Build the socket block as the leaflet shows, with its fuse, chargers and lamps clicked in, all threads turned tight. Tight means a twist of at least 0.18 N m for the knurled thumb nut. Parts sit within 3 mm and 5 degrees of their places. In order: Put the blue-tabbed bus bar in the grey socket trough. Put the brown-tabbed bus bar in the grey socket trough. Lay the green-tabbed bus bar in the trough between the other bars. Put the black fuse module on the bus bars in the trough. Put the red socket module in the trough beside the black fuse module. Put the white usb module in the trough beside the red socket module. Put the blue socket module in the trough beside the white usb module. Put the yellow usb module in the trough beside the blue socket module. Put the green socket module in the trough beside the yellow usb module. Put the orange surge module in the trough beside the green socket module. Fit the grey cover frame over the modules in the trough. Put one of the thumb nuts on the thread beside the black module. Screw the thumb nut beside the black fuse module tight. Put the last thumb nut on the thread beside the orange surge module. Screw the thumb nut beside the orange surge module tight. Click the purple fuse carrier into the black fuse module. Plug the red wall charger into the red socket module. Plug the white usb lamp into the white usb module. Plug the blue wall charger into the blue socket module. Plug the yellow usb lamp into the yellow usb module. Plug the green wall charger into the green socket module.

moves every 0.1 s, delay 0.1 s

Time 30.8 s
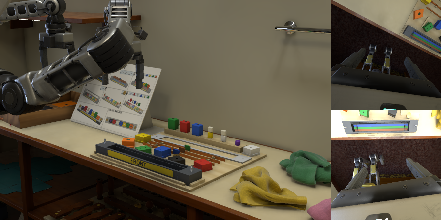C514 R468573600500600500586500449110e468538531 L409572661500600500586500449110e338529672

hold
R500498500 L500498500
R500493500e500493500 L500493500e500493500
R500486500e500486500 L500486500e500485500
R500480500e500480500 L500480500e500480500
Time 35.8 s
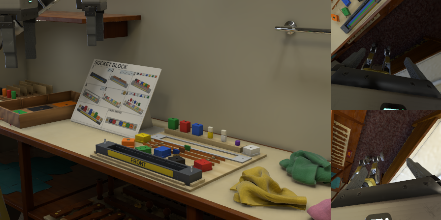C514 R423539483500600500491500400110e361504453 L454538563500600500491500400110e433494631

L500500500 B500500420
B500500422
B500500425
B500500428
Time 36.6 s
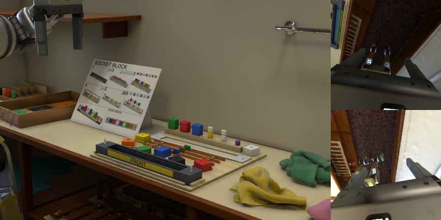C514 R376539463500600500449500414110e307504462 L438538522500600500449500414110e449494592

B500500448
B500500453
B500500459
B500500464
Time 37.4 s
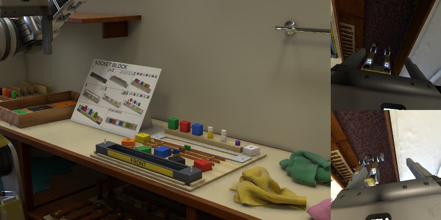C514 R351539460500600500431500427110e284504475 L424538505500600500432500427110e450494572

R501500500 B500500493
B502500500
B508500511
L501500500 B517500523
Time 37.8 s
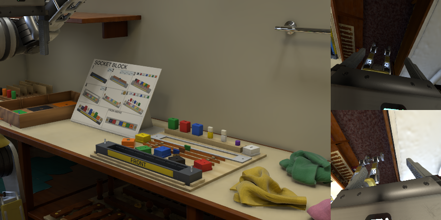C514 R350538460500600500431500428110e282503476 L424538504500600500431500428110e450494570

B527501534
R503501499 L503501499 B536502544
B543502553
R502500500 B548502562
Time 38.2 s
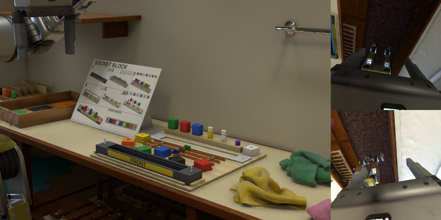C514 R373539452500600500439500421110e300503463 L441538504500600500439500421110e458494572

B553503568
L501500501 B557504573
B560504576
R502500501 B561505578
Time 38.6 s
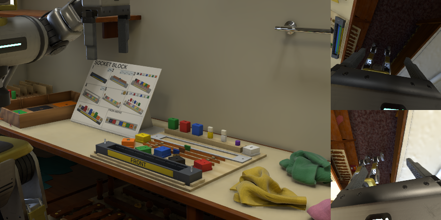C514 R418539444500600500457500410110e343503440 L474538509500600500457500410110e475494579

B560505577
B558504574
B554503570
B550503564
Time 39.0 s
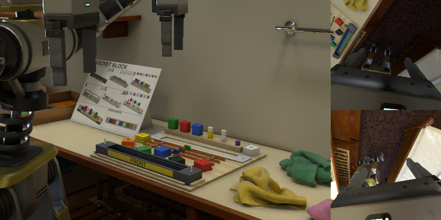C514 R474539448500600500482500402110e408503423 L511538525500600500482500402110e496494594

B544503557
R498499500 B537502548
B529501538
L498499499 B521500527
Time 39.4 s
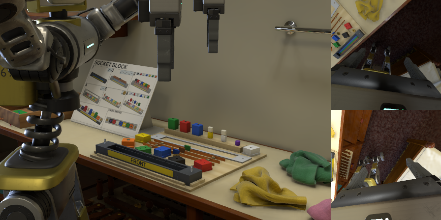C514 R502539456500600500495500400110e437503422 L528538537500600500496500400110e503494603

B512500515
R498500499 L498500498
hold
hold
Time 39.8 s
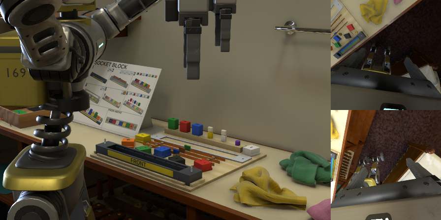C514 R510539458500600500499500400110e450503423 L533538540500600500500500400110e506494607

hold
L502500501
hold
hold
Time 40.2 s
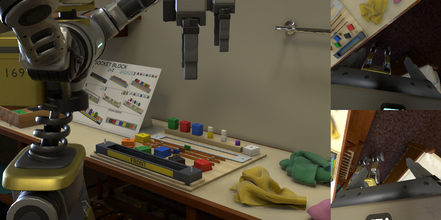C514 R509539458500600500499500400110e449503423 L532538540500600500499500400110e506494606

hold
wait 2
L500502498498498501500
L499504496495495503500
L499506495493492504500
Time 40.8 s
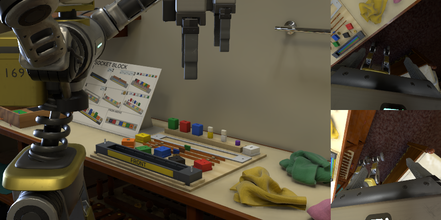C514 R509539458500600500499500400110e450503423 L532538540499600498502498400110e506495607

L498508493491489506500e502505510
L498509490488486508500e502506512
L498509489486483510500e503510515
L499508488484479513500e504513518
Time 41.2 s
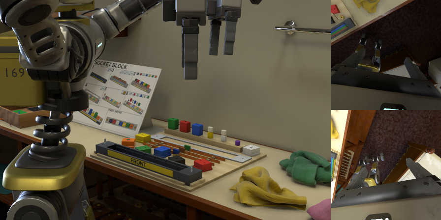C514 R509539458500600500499500400110e450503423 L531543536489597479525482405110e508498612

L500507486483476516500e503514519
L501505485482472519500e503516521
L504503486481469523500e502518524
L508500488480466527500e500519526
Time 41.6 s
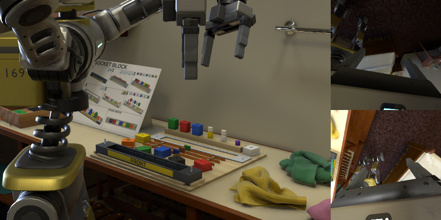C514 R509538458500600500499500400110e450503423 L532545530479585451561473426110e509503619

L513498490480463531500e499521526
L520496494480461535500e497523528
L527496501480459538500
L534499509480457543500
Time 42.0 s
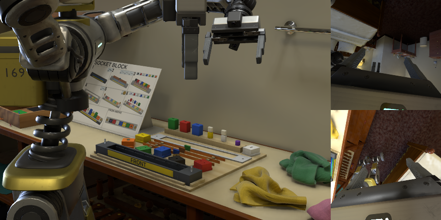C514 R509538458500600500499500400110e450503423 L539544526482555418598500479110e509512630

L541504517479456547500
L547511527478455549500
L550520539478454551500
L549531551477453552500
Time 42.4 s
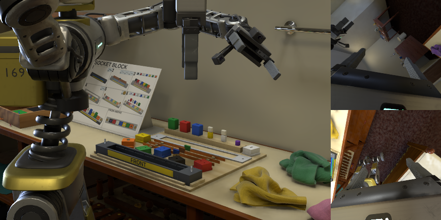C514 R509539458500600500499500400110e450503423 L557547536516525405568567529110e505524643

L544543562476452553500
L536556571475451552500
L525567579475450551500
L509575585476449549500e473518522
